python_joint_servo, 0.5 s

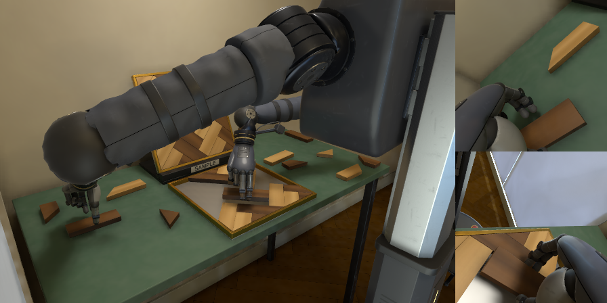R joints 47 21 -80 97 83 -69 -64, 331 36 848, 0 0 -100, -64 77 0, 39, tips 14 19 124, 23 74 125, 7 74 125, -10 42 56, -22 41 51. L joints 39 67 -67 88 54 -30 26, 536 411 839, 0 0 -100, -99 12 0, 51, tips 15 -13 125, 24 -80 126, 7 -80 126, -10 -40 66, -21 -39 59. Torso joints 779. Base. Camera -255 657 1339, 67 -63 -39, -68 -73 1
right.servo_j([0.818, 0.367, -1.391, 1.687, 1.440, -1.209, -1.119])
right.gripper.move(0.039)
right.move_thumb(0.014, 0.019, 0.124)
right.move_index(0.023, 0.074, 0.125)
right.move_middle(0.007, 0.074, 0.125)
right.move_ring(-0.010, 0.042, 0.056)
right.move_little(-0.022, 0.041, 0.051)
left.servo_j([0.681, 1.167, -1.168, 1.535, 0.945, -0.527, 0.457])
left.gripper.move(0.051)
left.move_thumb(0.015, -0.013, 0.125)
left.move_index(0.024, -0.080, 0.126)
left.move_middle(0.007, -0.080, 0.126)
left.move_ring(-0.010, -0.040, 0.066)
left.move_little(-0.021, -0.039, 0.059)
torso.move(0.779)
base.move(0.000, 0.000, 0.000)

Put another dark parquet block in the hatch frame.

right.servo_j([0.802, 0.363, -1.397, 1.664, 1.429, -1.192, -1.131])
right.gripper.move(0.025)
right.move_thumb(0.015, 0.033, 0.121)
right.move_index(0.023, 0.066, 0.124)
right.move_middle(0.006, 0.068, 0.124)
right.move_ring(-0.011, 0.043, 0.056)
right.move_little(-0.021, 0.041, 0.052)
left.servo_j([0.658, 1.129, -1.175, 1.481, 0.928, -0.490, 0.452])
left.gripper.move(0.025)
left.move_thumb(0.015, -0.022, 0.124)
left.move_index(0.024, -0.071, 0.125)
left.move_middle(0.007, -0.071, 0.125)
left.move_little(-0.021, -0.039, 0.060)
